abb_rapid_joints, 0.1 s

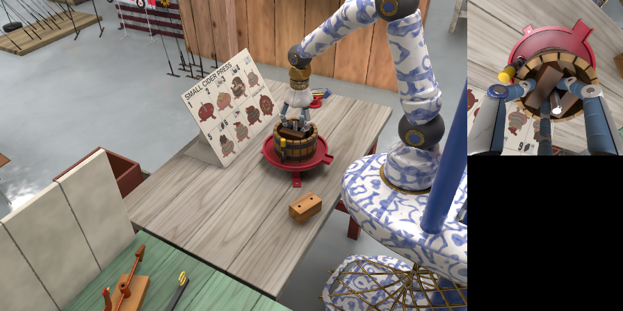R joints -4 15 -3 119 1 46 -98, 439 10 148, 0 0 -100, -15 99 0, 38, tips 0 -25 147, 24 14 147, -24 14 146. Torso joints 520. Base. Camera -172 945 914, 55 -55 -62, -75 -66 -8
MoveAbsJ [-4.5,14.7,-3.5,119.1,1.5,46.3,-98.5], vmax, fine, tool0;
g_MoveTo 38.2;
Set_thumb [0.0,-25.2,146.5];
Set_index [23.9,14.5,146.9];
Set_middle [-24.2,14.4,146.4];
Set_torso [520.0];
Set_base [0.0,0.0,0.0];

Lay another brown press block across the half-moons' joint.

g_MoveTo 45.0;
Set_thumb [0.0,-34.2,146.5];
Set_index [29.9,17.5,146.9];
Set_middle [-30.2,17.4,146.4];
Set_base [-0.1,0.2,0.0];
